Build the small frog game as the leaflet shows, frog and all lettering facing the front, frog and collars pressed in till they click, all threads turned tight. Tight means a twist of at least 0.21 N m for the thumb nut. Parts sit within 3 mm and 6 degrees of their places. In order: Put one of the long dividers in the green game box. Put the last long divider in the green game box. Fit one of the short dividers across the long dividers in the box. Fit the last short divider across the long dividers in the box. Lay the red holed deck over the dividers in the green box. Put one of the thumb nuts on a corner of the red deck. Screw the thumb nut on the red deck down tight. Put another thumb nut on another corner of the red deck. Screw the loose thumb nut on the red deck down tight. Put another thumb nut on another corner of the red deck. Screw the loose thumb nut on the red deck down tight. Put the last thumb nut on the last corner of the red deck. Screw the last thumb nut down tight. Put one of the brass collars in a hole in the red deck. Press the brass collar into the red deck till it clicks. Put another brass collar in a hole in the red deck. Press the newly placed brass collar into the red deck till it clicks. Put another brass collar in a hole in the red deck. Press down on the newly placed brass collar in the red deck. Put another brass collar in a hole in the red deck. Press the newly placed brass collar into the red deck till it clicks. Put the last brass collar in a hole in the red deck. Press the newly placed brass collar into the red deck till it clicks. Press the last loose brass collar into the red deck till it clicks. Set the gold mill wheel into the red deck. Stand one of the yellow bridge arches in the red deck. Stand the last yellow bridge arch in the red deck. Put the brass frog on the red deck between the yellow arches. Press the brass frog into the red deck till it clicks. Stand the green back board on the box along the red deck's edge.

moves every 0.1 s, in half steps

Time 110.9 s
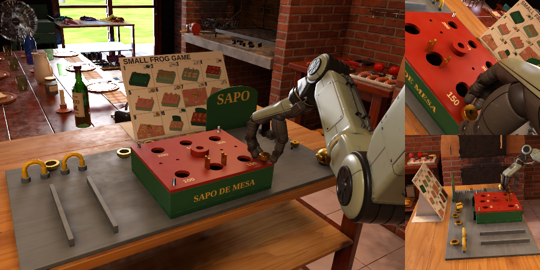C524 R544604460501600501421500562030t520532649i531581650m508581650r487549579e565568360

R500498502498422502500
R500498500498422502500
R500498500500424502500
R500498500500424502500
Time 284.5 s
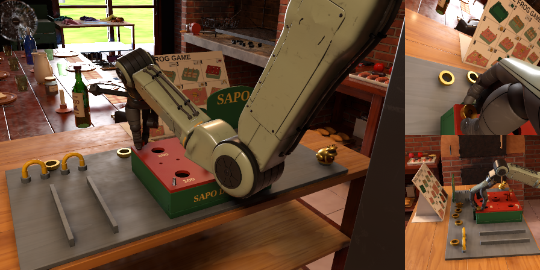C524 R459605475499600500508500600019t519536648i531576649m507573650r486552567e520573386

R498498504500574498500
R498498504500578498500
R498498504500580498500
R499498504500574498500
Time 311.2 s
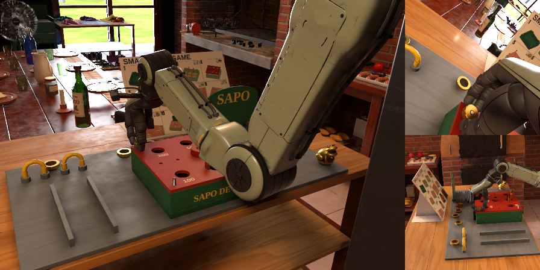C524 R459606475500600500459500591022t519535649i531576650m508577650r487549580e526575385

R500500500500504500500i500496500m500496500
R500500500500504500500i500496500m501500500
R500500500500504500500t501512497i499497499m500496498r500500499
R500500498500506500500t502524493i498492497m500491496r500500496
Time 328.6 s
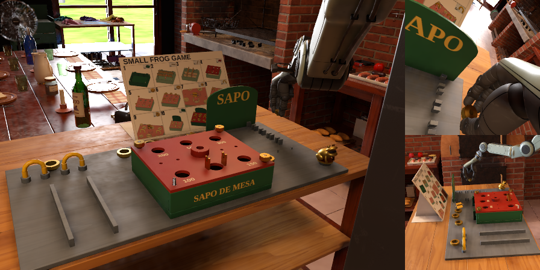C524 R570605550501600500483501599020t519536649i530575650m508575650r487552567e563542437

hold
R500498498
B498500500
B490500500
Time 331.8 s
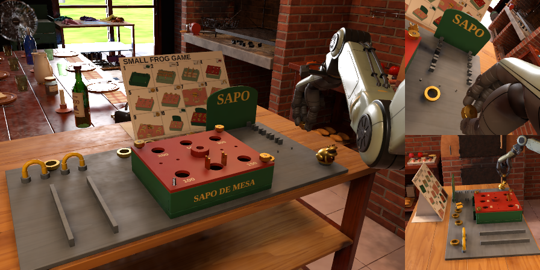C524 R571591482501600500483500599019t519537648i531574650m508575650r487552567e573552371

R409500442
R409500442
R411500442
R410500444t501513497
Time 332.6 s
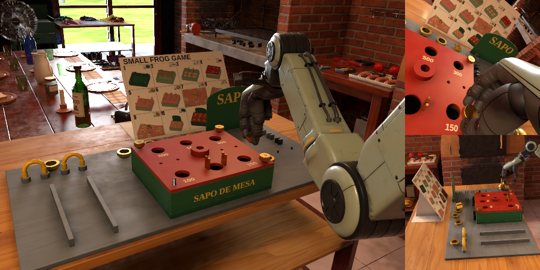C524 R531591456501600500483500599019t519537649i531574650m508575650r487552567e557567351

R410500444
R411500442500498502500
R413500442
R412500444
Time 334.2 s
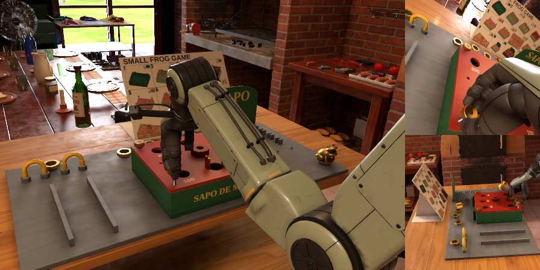C524 R486599428500600500482500598019t519537649i531574650m508575650r487552567e542573333

R504502499
R504504497
R502506498
R500504500
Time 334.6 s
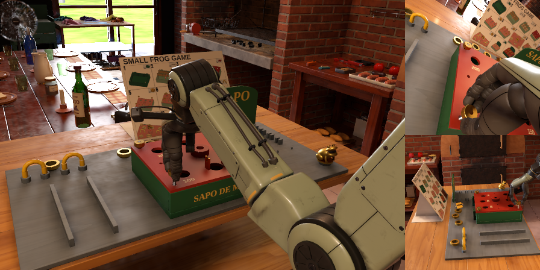C524 R487600427500600500482500598019t519537649i531574650m508575650r487552567e543573332

R500508500
R500512500
R500514500
R500514500t502513497
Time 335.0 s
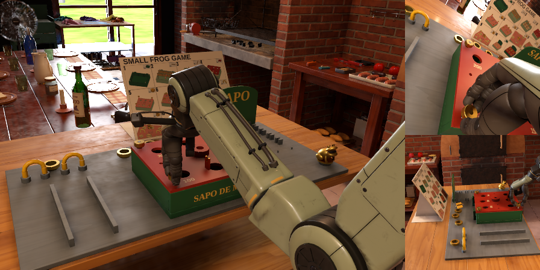C524 R487603427500600500482500598019t519537649i531574650m508575650r487552567e543574332

R500510500
Rt502511497i499495499m499494498
R502502500t501509498i499496499m500496499
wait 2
R500502500500530500500t500512497m499495498
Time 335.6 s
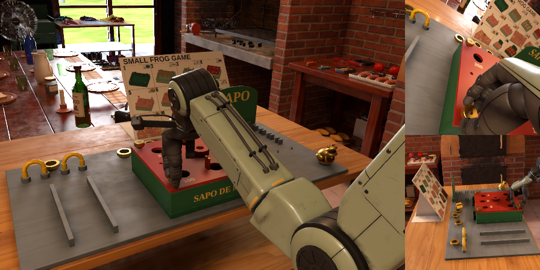C524 R487604427500600500482500598020t520536649i531574650m509575650r487552567e544574331

R500502500500560500500t500513496i499495498m499494498
R500502500500570500500t500514496i499494498
R500502500500574500500
R502500502500578498500
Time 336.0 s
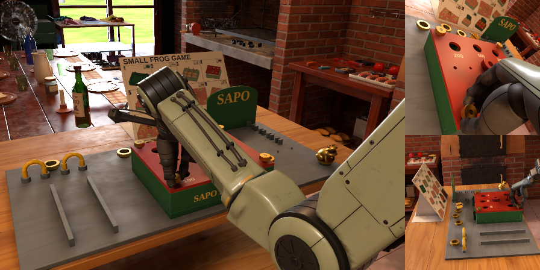C524 R487604427499600500525500597019t520537649i531575650m508575650r487552567e536571334

R502500502498578498500
R502500502498580500500
R502500500500580500500
R502500500500556498500
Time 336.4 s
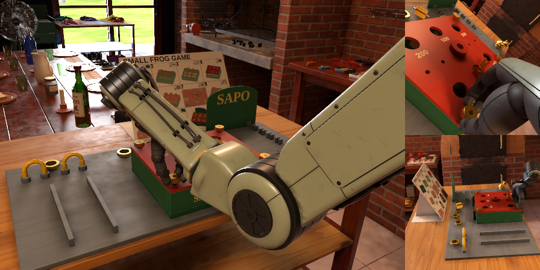C524 R487604427499600501581500558019t519536649i531574649m508574650r487552567e524561344

hold
hold
Rt501512497i499495499
R502500500498490500500t500505499i499498499m500498499
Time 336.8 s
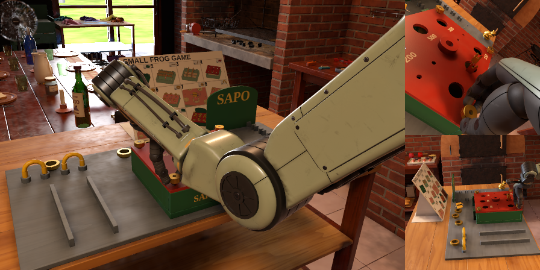C524 R487604427500600501586499550019t519536649i531574650m508574650r487552567e521559346

R502500500498462500500t499500500i500500499m500501500
R502502500500432502500t500499500i500501500
R502500500500420502500m500501500
R502500498500418500500t500500499i500501500m500501500
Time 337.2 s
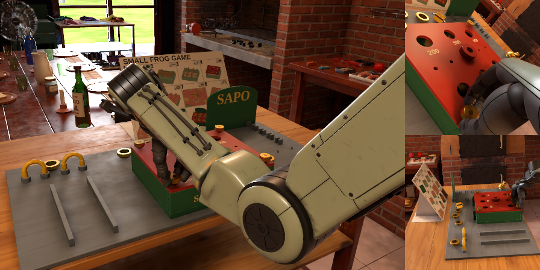C524 R487604427500600499558500581023t520534649i531576650m508575650r487552567e530567339

R500500500502418500500t499499500i500502500m500502500
R500500502502422502500t499496500i500504500m500504500
R500498500500426502500
R500498500500428502500t500498500i500502500m500503500r500498504
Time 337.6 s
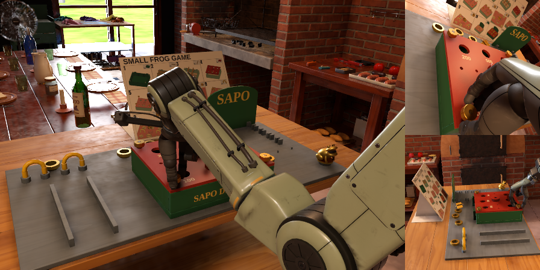C524 R487604427501600499503501600030t519531649i531580650m508579650r487552567e540573332

R500498500502430502500r500497507
R500498500502430502500t500501500r500498509
R500498502502432502500r500499507
R500498502499434504500r500500505
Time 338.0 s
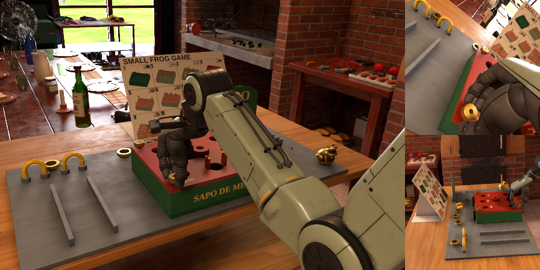C524 R487604427501600500452501588030t519531649i531580650m508581650r487549576e546574332

R498498500499432504500r500500503
R500498500500432502500
R500498502500430502500r500500501
R500498502500428502500
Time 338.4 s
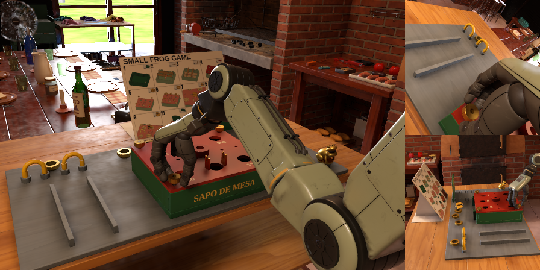C524 R487604427501600500419501558030t519531649i531580650m508581650r487549579e548571340

R500496502500426502500
R500496502500422502500
R498496502500418502500
R500498502500418502500
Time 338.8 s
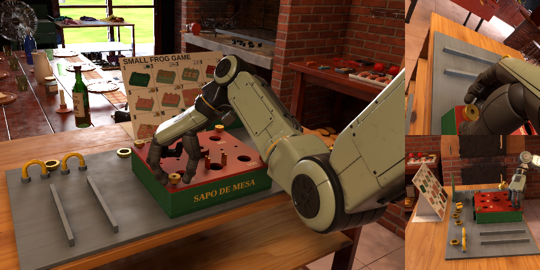C524 R487604427501600500400501496030t519531649i531580650m508581650r487549579e546564354

R500498502500422502500
R498496502498424502500
R498496502498428500500
R498496502500434500500
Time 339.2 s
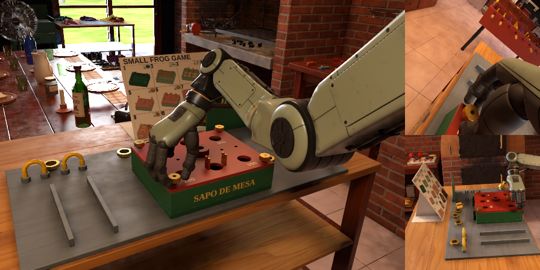C524 R487604427500600500419500442030t519531649i531580650m508581650r487549579e539550369

R498498500500438500500
R500496498500452500500
R500496500500478500500
hold
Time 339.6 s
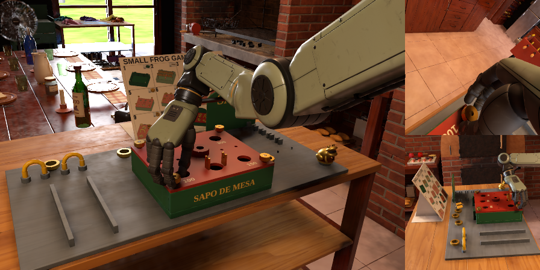C524 R487604427500600500443500418030t519531649i531580650m508581650r487549579e533539376

hold
R500500502500502500500t500503500i499499501m500498500
R500500502500504500500t500506500i499496501m500494500
R500500502500504500500t500506500i500495500
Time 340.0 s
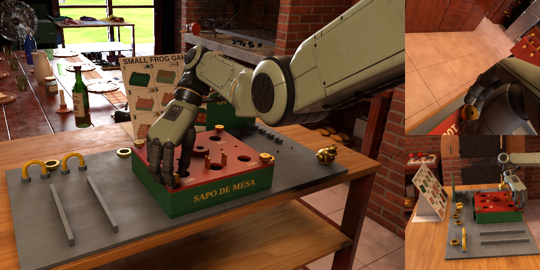C524 R487604427500600500442500418026t519534649i531579651m508578650r487549579e534539377

R500500500500504500500t500505500i500493500m500494500
R500500500500506500500t500502499i500497499m500498499
R502500500500508500500t501507498i499496499m500497498r500500499
R502500500500528500500t501512497i499495498m500495498r500500496
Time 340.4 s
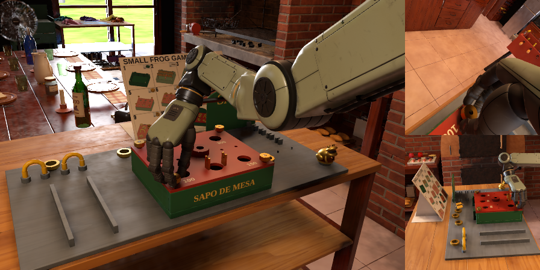C524 R487604427500600500439500421022t519535649i531576651m508576650r487549579e534540376

R500500500500550500500t502514496i499493498m500493497
R500500500500560500500r500500496
R500500500500568500500t502514497i499493498r500500497
R500500500502574500500r500500497
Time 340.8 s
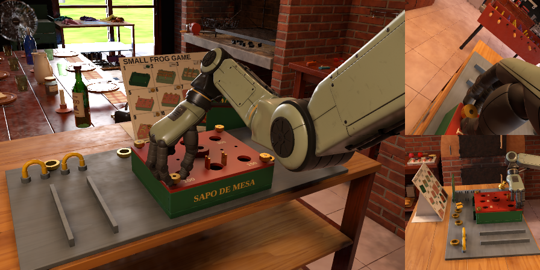C524 R487604428501600499411500455019t519537649i531575650m508575650r487549574e541553366

R500500500502578500500r500501497
R500500500500580500500
R500500500500580502500t502513496i498492498r500501497
R500500500502578500500
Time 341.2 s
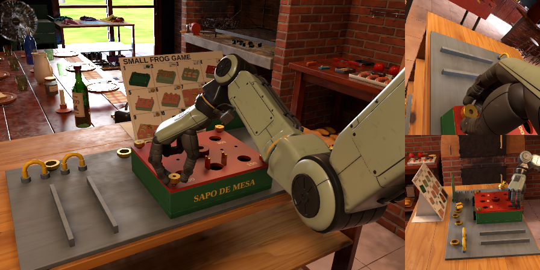C524 R487604427500600499401500515019t519537649i531575650m508575650r487550571e547566350

R498500500502574500500r500501497
R500500502502572500500
R500500502502570500500
R500500502500568500500
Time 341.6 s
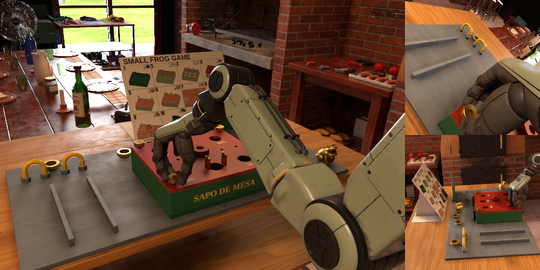C524 R487604427500600500425500566019t519536649i531575650m508574649r487551568e548573337

R500500502500568500500
R500500502502566498500
R500500502502566498500
R500500502500566500500
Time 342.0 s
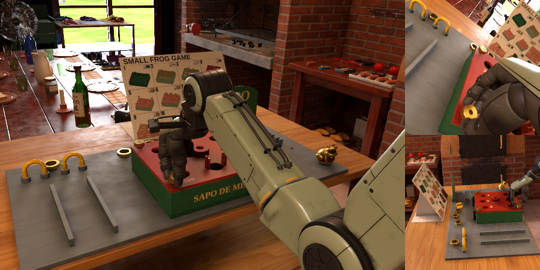C524 R487604427500600500467500594019t519536649i531574650m508574649r487551568e545574331

R500500502500566500500
R502500502500568498500
R502500502498570498500t503515496i499494498m500496499r500501499
R502500502498574498500
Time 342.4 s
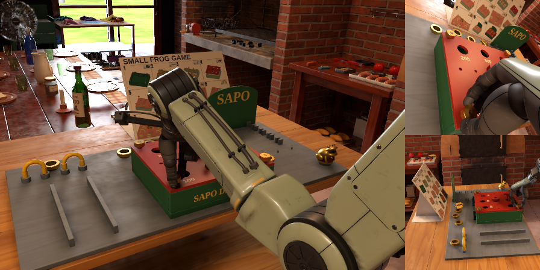C524 R487604427499600500518500598019t519536649i531574650m508574649r487551568e539572333

R502500502498576498500
R502500502498578498500
R502500502498580498500
R502500502498580498500
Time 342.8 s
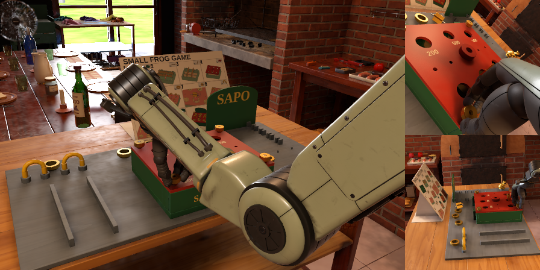C524 R487604427499600501571500571019t518536649i531574650m508574650r487552567e527564341

R502498502498558498500
R502498502498524498500
Rt505515496
hold
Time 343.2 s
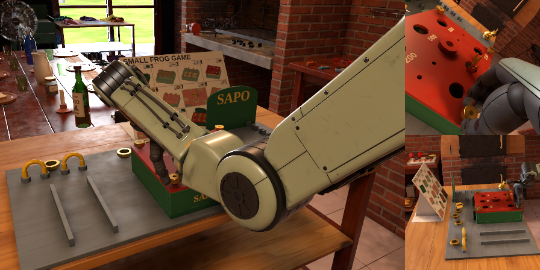C524 R487604427500600501586499550019t518536649i531574650m508574650r487552567e521559346

Rt505514496i499495498
Rt502506498i499498499m500498499
R502500502498496500500t499500500i500500501m500501500
R502500502498472500500t499500500i500501500
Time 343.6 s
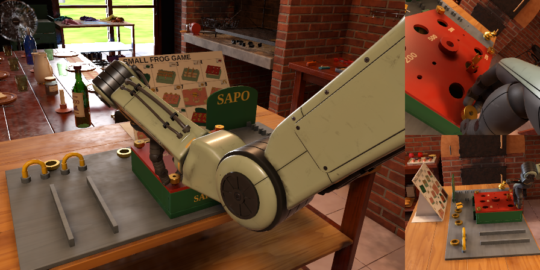C524 R487604427500600501586499551021t518534649i531574650m508574650r487552567e522559346

R502500500498440500500t499500500m500501500
R502500498498422500500t500501500i500502500m500501500
R504500499498418500500t500499500i500503500m500502500
R502502498498420500500t500497499i500506500m500505500r500499502
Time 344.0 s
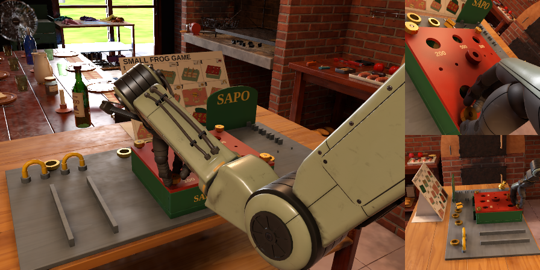C524 R487604428500600500548500588025t518532649i531576650m508576650r487552567e532568337

R502504498500422500500t501497499r500498506
R500504498500426502500i500503500r500497509
R500502498500428502500t501501500r500498508
R500502498500430502500r500499506
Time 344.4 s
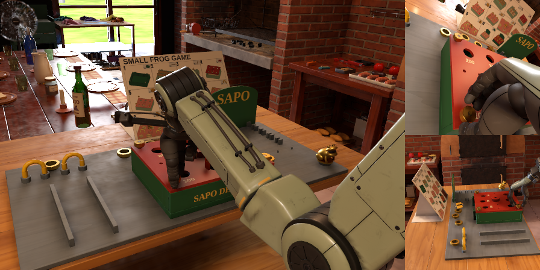C524 R487604428501600501493500600032t519530648i531581650m508580650r487548576e542573332

R502502498498432502500
R502502500498432500500t501501500r500500502
R500504500500432500500
R500502500498432502500
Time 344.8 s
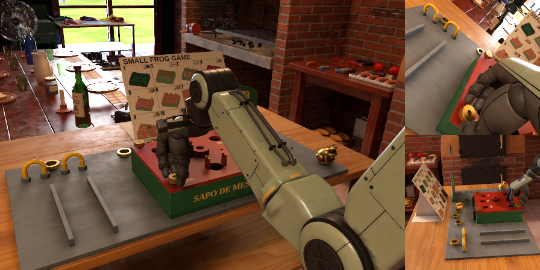C524 R487604428501600501445500583030t519531649i531581650m508580650r487548579e547574333

R500502500498434502500
R500500500498432502500
R500502498498428502500
R500500500498426502500
